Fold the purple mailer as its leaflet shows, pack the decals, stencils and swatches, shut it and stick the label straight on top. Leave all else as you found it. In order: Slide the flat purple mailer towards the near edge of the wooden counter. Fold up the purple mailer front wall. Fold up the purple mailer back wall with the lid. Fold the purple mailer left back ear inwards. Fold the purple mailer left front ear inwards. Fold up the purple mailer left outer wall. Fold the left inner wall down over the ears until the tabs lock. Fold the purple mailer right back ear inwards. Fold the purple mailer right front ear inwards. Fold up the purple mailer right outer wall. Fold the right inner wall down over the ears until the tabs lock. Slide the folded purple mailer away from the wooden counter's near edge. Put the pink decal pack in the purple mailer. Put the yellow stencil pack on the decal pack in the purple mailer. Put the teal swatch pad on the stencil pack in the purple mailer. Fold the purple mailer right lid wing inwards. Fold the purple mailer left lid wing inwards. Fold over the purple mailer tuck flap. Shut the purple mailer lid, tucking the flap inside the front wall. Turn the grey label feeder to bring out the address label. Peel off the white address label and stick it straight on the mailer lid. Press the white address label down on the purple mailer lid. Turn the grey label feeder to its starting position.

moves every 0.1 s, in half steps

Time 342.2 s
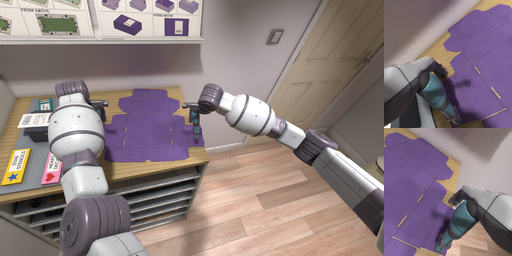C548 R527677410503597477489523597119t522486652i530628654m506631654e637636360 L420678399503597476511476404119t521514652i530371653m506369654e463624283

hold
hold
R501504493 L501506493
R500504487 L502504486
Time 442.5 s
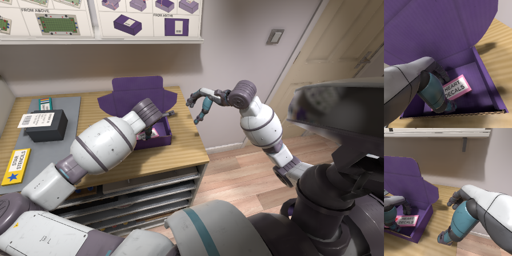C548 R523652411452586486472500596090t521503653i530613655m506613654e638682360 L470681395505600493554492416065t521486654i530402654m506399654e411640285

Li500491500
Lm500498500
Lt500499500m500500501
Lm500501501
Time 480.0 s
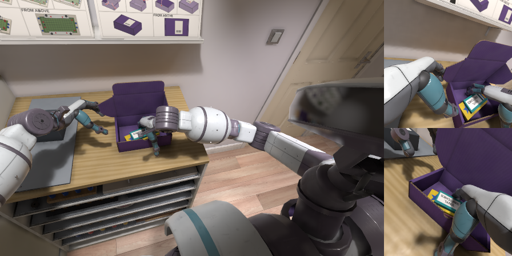C548 R475682388499600494449505586119t521473644i530643646m505643645e601655386 L433656387567571521530500405092t521497653i529383654m506387654e398614237

L540502478498492501500i500504500
L549500487500488500500i501506500
Rm502502503 L553502494500486500500i502506500
L553502503500484500500i502506500
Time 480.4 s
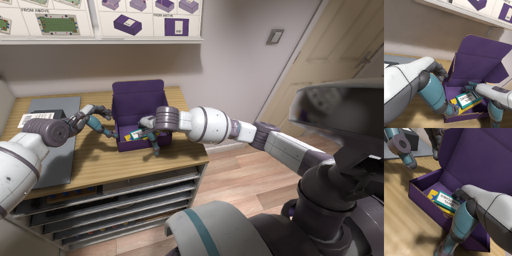C548 R476682388498600494449504586119t521473645i530643646m505642646e601655386 L443656384564571528540500408092t521498653i529384654m506387654e398608232

L552502510499484498500i502506501
Rm502502502 L550502520501484497500i502506501
L544504530500484500500
Rm502502502 L536504536500484500500
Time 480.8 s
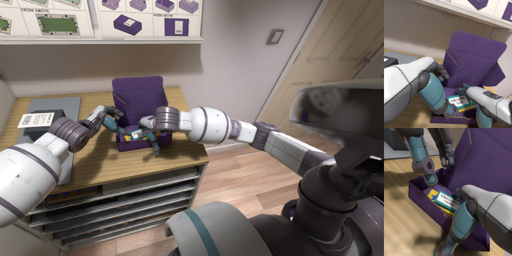C548 R476682388498600495449504586119t521473645i530643646m506643647e601655386 L452656388560571537552500415089t521498653i530391655m506387654e398612234

Rm502502501 L529504539500484500500i501500500
Rm502503501 L519504538500488500500i501498500e504534538
L509502536500492500500i500497500e504528534
L501502533i500496500
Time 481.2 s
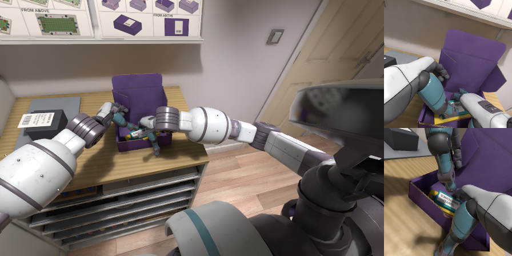C548 R476682388498600495449504586119t521473645i530643646m506643647e601655386 L456656395557571542559500419089t521498653i530390655m506387654e399620242

L498504528i500496500
L496504509i500496500
Rm501503501 L496502487500502500500i500496500
L491502473500506500500
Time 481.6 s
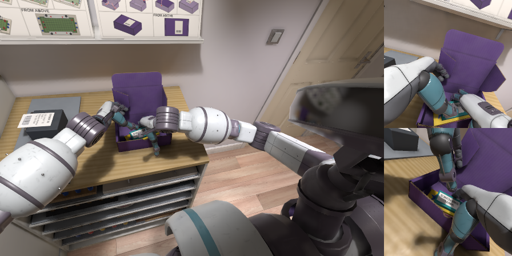C548 R476682388498600495449504586119t521473645i530643646m506643647e601655386 L456656394557571541558500419090t521498653i530387655m506387654e399620242

L484502472500510500500i500497500
L479504475499512498500
Rm501503501 L476504479499512498500
L473504482500512500500
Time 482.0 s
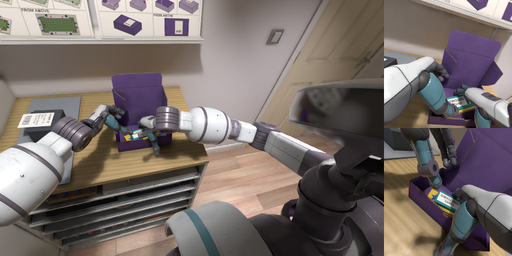C548 R476682388498600494449504586119t521473645i530643646m506643647e601655386 L452656388561571536551500414091t521498653i530386655m506387654e398613236

L470504484500514500500
Rm502503500 L467504487499514498500i500500499
L465502493499512498500
L465502497500512500500
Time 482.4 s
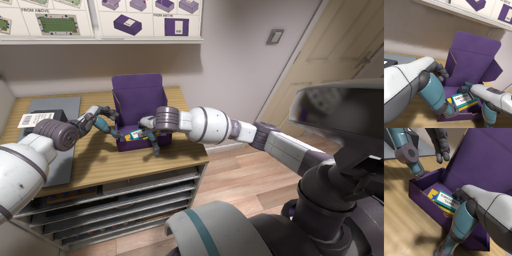C548 R476682388498600494449504586119t521473645i530643646m506644646e601655386 L446656384564571531543500410091t521497653i530386654m506387654e398608232

L465502502500512500500i500501500
L465502506500510500500
L467504505500510500500
L478504504498508501500
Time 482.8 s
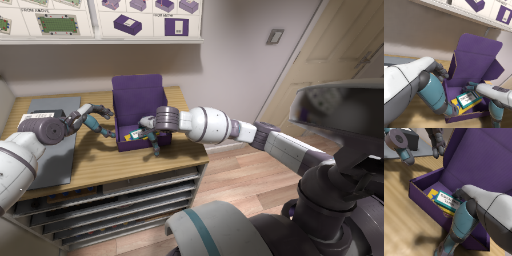C548 R476682388498600494449504586119t521473645i530643646m506644646e601655386 L440656384566571525535501406091t521497653i530387654m506387654e398608232

Rm501503502
L496502504500500500500
Rm501503502 L497504504
L497502504t500497500i500503500m500501500
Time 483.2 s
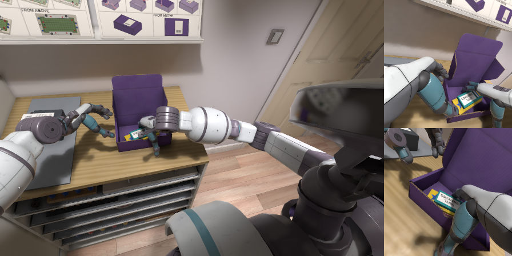C548 R476682388498600494449504586119t521473644i530643646m506644646e601655386 L439656384566571524534500406090t521497653i530387654m506387654e398608232

L495482498504500507500t500494500i500506500m500505500
L493454490509502518500t500491500i500509500m500508500
L493436486513502525500t500490500i500510500m500510500
L493436486511502526500t500489500i500510500m500510500
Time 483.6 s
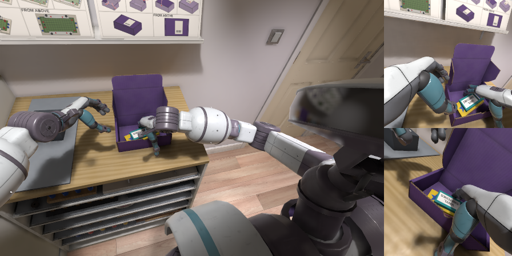C548 R476682388498600494449504586119t521473644i530643646m506643647e601655386 L437645381556578529532512406070t522487653i530398654m506397654e398602228

L495440489510502524500t500489500i500510500m500511500
L498442496509502522500t500490500i500511500m500511500
L504444507506500521500t500491500i500511500m500511500
L510448515504500521500t500491500i500511500m500510500
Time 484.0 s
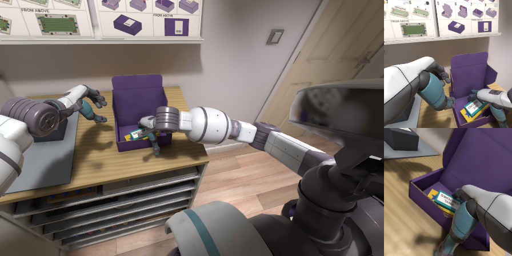C548 R476682388498600494449504586119t521473644i530643646m506644647e601655386 L437632380542584534529523407043t522475653i530412654m506411655e398596225

L514452524503498519500t500491500i500510500m500510500
L519456533500498518500t500491500i500504500m500505500
Rm502503500 L521456543500496518500t500492500i500504500m500505500e492534560
Rm502502500 L527460549498496519500t500497500i500503500m500504500
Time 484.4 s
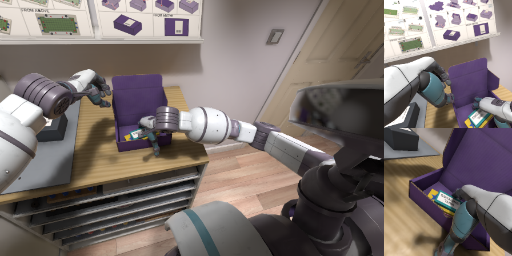C548 R476682388499600494449504586119t521473644i530643646m506644646e601655386 L441622387528589536528528408025t522464653i530420654m506419655e397602234

L530460550497496517500t499497500
L530462550497496517500t500497499i500502499m500502499
L527462549497494517500t500501500i500500501m500501500
L527464549497494517500t500499500i500499500
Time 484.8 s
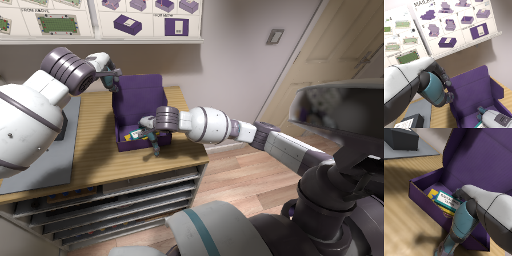C548 R476682388499600494449504586119t521473644i530643646m506643646e601655386 L447613396517592535527530409020t522462653i530422654m506422654e397610254

Rm502503502 L523472551498496514500t500494499i500503499m500502499
L519480551499498512500t500499500i500501500m499500500
L512490550499498507500
L506500548m500499501
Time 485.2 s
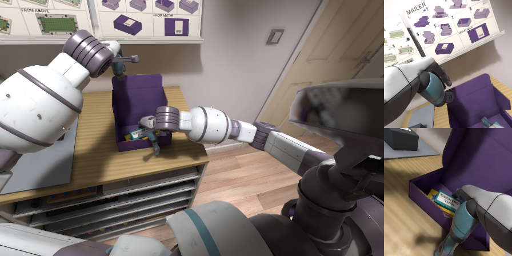C548 R476682388498600494449504586119t521473644i530643646m506643646e601655386 L451608407508593535527531409019t521461653i530422655m505422654e399613272

L504510545
Rm501503502 L502516539e508506530
L499520530
Rm501503501 L496526520
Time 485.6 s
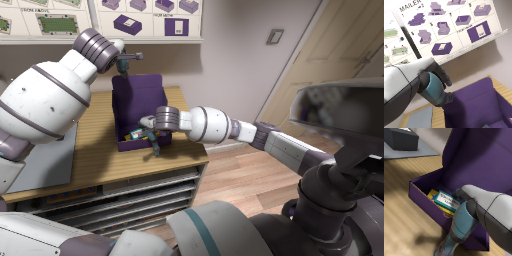C548 R476682388498600494449504586119t521473644i530643646m506643647e601655386 L452611414508594534527531409020t521462653i530422655m506422655e401615279

L498536510
L498538505
L497540504
L497540504
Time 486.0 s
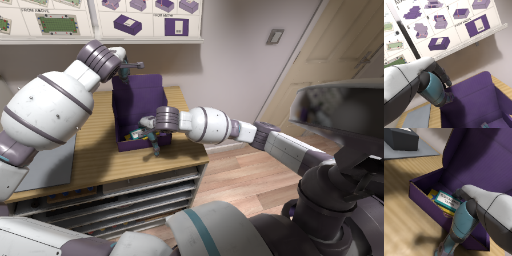C548 R476682388498600494449504586119t521473644i530643646m506643647e601655386 L453618414508593535527532409020t521462653i530422655m506422655e401618277

L497530504
hold
hold
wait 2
L496506504
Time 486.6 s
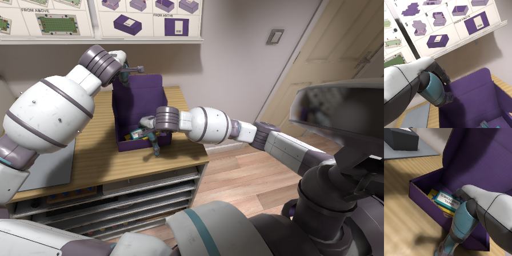C548 R476682388498600494449504586119t521473644i530643646m506643647e601655386 L453620414508593535527532409020t521462653i530422655m506422655e401619276

L493508508
hold
hold
hold
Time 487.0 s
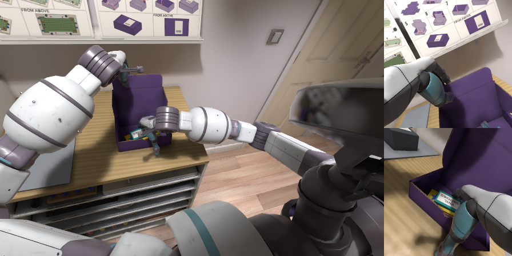C548 R476682388498600494449504586119t521473644i530643646m506643647e601655386 L452621415508593535527532409020t521462653i530422655m506422655e401619276

R500526504 L496506504506500504500t500497501i500504500m500504500
R500530504m501503500 L496506502513500504500t500496501i500505500m500506500
L497508499521500507500t500495500i500506500m500506500
L498508496529500508500t500494500i500506500m500506500
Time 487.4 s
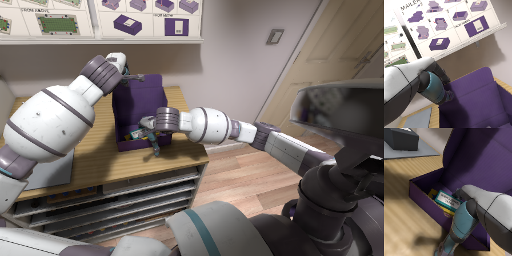C548 R476682388498600495449503586119t521473644i530643646m506644645e601655386 L452621414504589546526544414009t522457654i530428655m506428655e401621272

L502510490534500510500t500494500i500506500m500506500
Rm501502502 L503512487537500511500t500495500i500506500m500506500e499522440
L504516485537502511500t500495498i500505498m500502499
L505520484537502511500t501484494i499512495m500503497
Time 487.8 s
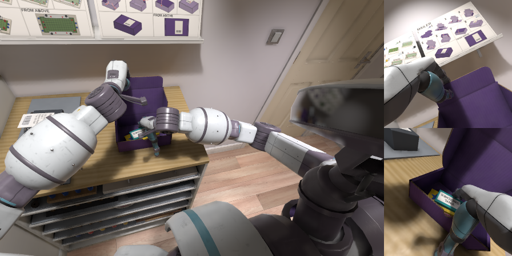C548 R476682388498600495449503586119t521473644i530643646m506644645e602656386 L453621412498575566522564427004t522456654i530429656m506433655e401626260

L506526486537500511500t503474490i499519492m500506496
L505530488534500510500t503472489i499520492m500507496
Rm501502503 L504534491521502507500m501508496
L504536491
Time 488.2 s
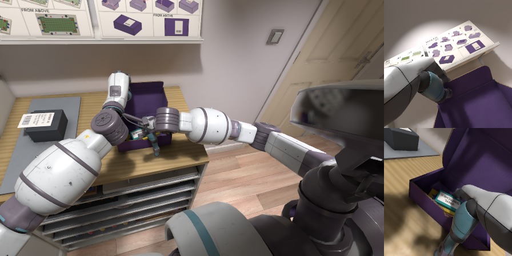C548 R476682388498600495449503586119t521473644i530643646m505644646e602656386 L454624407494558582516581444000t521450652i530431655m506433654e404636250

L504538494t503477490i499519492
L503544496
L502550499
Rm501501502 L501552502e506514490
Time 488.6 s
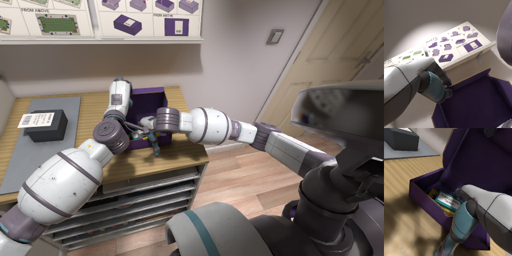C548 R476682388498600495449503586119t521473644i530643646m505644647e602656386 L455629404494556582516582445000t521451652i531433654m506432654e406639246

L499550507
L498554510495500498500t504475490i498517493
Rm502500502 L497552513
hold
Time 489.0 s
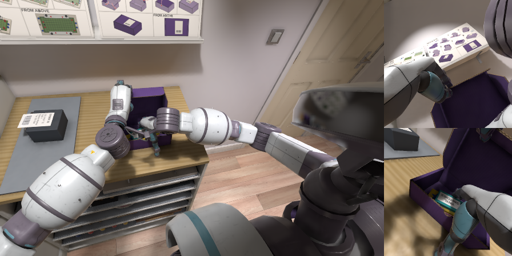C548 R476682388498600495449503586119t521473644i530643646m506645647e602656386 L455631403492554584515584448002t521451652i531430655m506427655e407642244

Rm502499502
hold
Rm501498502 Lt503478491i499518493m500512496
L499548507480500492500t501490496i499508497m500506498
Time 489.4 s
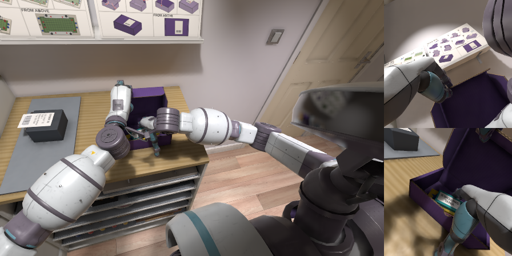C548 R476682388498600495449503586119t521473644i530643646m506645646e602656386 L455631403492554584515584448003t521451652i531429655m506425655e407643244

L505556497472500489500t500501500i499500500m500501500
Rm501498502 L505560497470500488500i500502499m500503499
L502556504471502487500i500505498m501508498
L499548512475502490500t501496498m501513496
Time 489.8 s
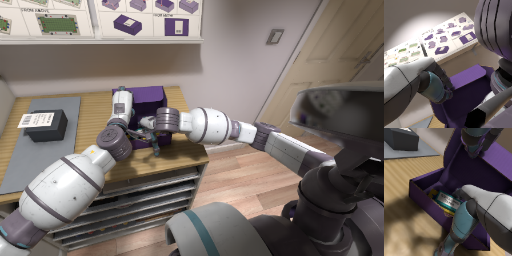C548 R476682388498600495449503586119t521473644i530643646m506644646e601656386 L457640400495566575519574436008t521453653i530429655m506421656e405638244

Rm501498502 L495532516481502494500t500500499i500499500
L492524515486500494500t500506500i500494500m500498499
L491522513488500495500t500509501i500492500m500493500
L496508504488500495500t501508501m499492500
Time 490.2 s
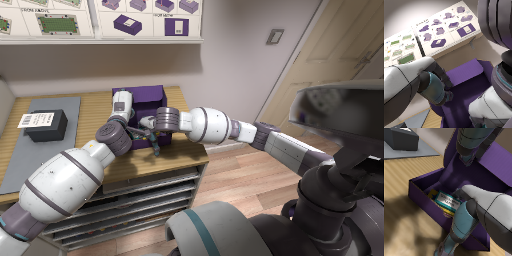C548 R476682389498600495449503586119t521473644i530643646m506643646e601656386 L456644402498573569521568429019t521460653i530422655m507420654e404636247

L500492491489500496500
R501528502m501500503 L504480480487500496500m499496501
L504472478481500494500t500501500
L503464483476500492500t500501500
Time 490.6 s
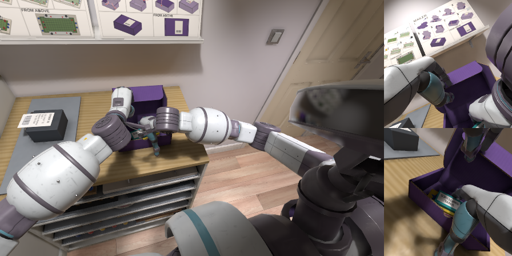C548 R476682389498600495449503586119t521473644i530643646m506643646e601656386 L458638397500580560523559422024t521462653i530421655m505415654e401629247

L499458494473500491500m500500501e484450526
L496456502473500491500
L496456509473500491500
L495456516471500492500m500501500
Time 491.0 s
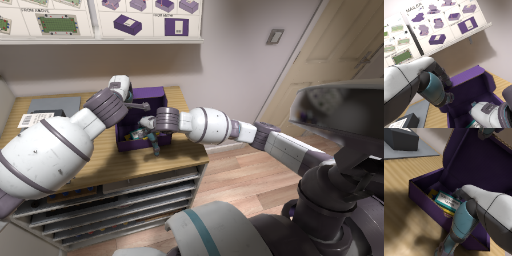C548 R476682389498600495449503586119t521473644i530643646m506643646e601656386 L458630395505589546526543414025t521463653i530421655m505416655e399620254

L491458522471500492500m500502500
L492474520481500494500m500503500
L496492511492500497500m500503500
Lm500503500
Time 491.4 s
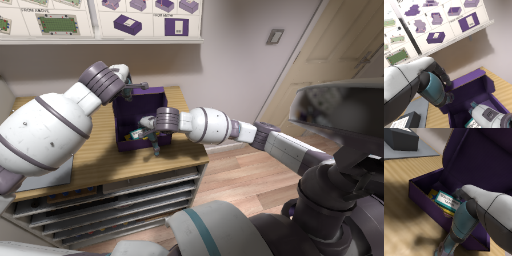C548 R476682389498600495449503586119t521473644i530643646m506643646e601656386 L458623397508594532527529408023t521463653i530421655m506419655e399618264

L496504504
Rm501501503
hold
Rm501501502
L496506506
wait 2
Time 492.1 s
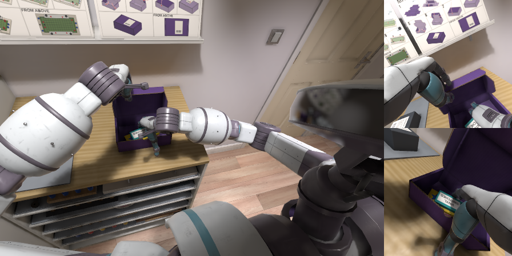C548 R476682389498600496449503586119t521473645i530643646m506643647e601656386 L458623398508594533527530408022t521463653i530421655m506420655e399619264

R499488503t500501500i500499500m501499502e490484507 L503496523493498504500t500501501
R500448500t500504502i500496503m500495503e482468518 L512488541487496509500t500505501i499496500m500496500
R510418497488492495500t500508504i500493505m500491504e489458523 L519480551484496513500t500508500i499492500m500492500
R530414483493480495500t500510506i500490506m499490505e510460524 L520480548482498513500t500510500i500490500m500490500
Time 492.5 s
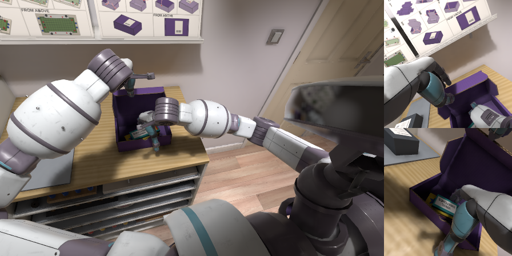C548 R476673388501600491447508584119t521477646i530639648m506639650e600650389 L459621405503597525528524407031t521468654i530416655m505416655e402619278

R556418465499462494500t501508505i500489506m500489505e540458527 L519482542481498512500t500511500i500490500m500489500
R572436451504446491500t501506503i500489504m500489502 L513492540479498508500t500510500i500490500m500490500
R547464456513440491500t500507503i500489503m500489501 L501508542476498501500
R511490463522438491500t500508502i500492501m500495500 L490522543472498494500
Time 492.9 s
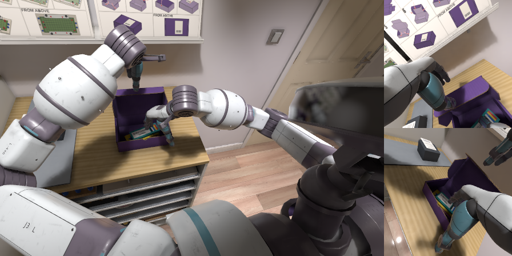C548 R488659380508600496425509565119t522485651i530626654m506626654e609642394 L462619412497599512528513405054t521479654i530405655m505405655e407617297

R490504467525438492500t500510501i500495500m500495500 L485532541471500492500e523488555
R488506468528438493500t500506501i500497500m500496500 L487534531469500491500
R492510470529440495500 L498532514469500491500
R492518475532442497500i500499500e514480511 L508534498471500492500
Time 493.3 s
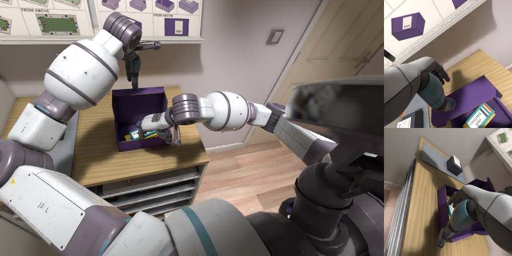C548 R486660374509596525402504521103t522495654i530619655m506619654e610636397 L460626418505599485528485405057t521481654i530403655m505403655e412615309

R486532485536444504500e523490506 L509536491471500492500
R478546491540444509500t500500499e530504498 L507538487471500492500
R474554497541446511500t500499500i500501500e536512496 L509534478t501501500
R476552501539450512500t500504501i500497500m500498500e536510496 L513530467500500500500
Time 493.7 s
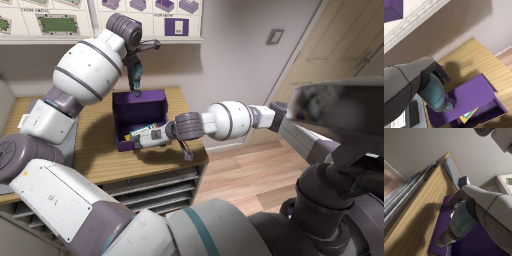C548 R481667373489584552402500480103t522495654i530618655m506618654e615635397 L462633415509594468526466410059t521482654i530403655m505403655e415616312

R484544508526466507500t500500499i500499500m500500501 L513530458505500502500
R489530514512484505500t500499500 L512528456508500503500
R493518513504494503500t500505501i500496501m500498500 L513532458510500502500t501499500
Rt500514502i500491501m500495500 L512534461511498504500
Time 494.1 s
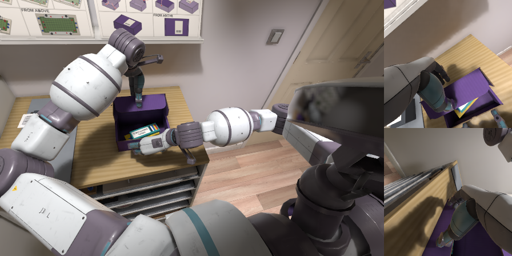C548 R478673375477577560407500464102t522495654i530617655m506618655e619637397 L464638407508596472527471408059t521482653i530403655m505403655e411620303

Rt500517502i500490501m500494500 L509536464518498504500t501498500
Rt500510500i500495500 L510540466524500508500t501498499
Rt499502500i499500500m499498500 L510542466529500508500
Rt499496499i500504500m499501500 L509540469531500509500m501500499e479516423
